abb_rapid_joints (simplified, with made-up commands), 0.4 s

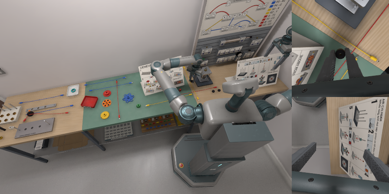R joints 152 63 -129 99 -62 105 -59, 484 -472 347, 0 0 -100, 100 0 0, 128. L joints 97 27 -92 111 -84 89 44, 542 77 110, 1 0 -100, -63 -78 -1, 25. Torso joints 610. Base. Camera -378 445 1192, 58 6 -82, -2 -100 -8
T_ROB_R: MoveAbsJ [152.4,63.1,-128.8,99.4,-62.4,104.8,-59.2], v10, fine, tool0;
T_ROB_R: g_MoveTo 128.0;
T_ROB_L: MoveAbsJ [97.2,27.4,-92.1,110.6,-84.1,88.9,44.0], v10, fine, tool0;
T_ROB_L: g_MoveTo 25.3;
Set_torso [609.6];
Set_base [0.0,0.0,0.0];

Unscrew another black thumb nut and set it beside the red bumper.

T_ROB_R: MoveAbsJ [152.6,62.7,-128.7,98.7,-62.1,105.4,-59.6], v10, fine, tool0;
T_ROB_L: MoveAbsJ [91.6,33.3,-96.4,115.8,-91.5,84.4,11.9], v300, fine, tool0;
T_ROB_L: g_MoveTo 0.0;
Set_torso [603.2];
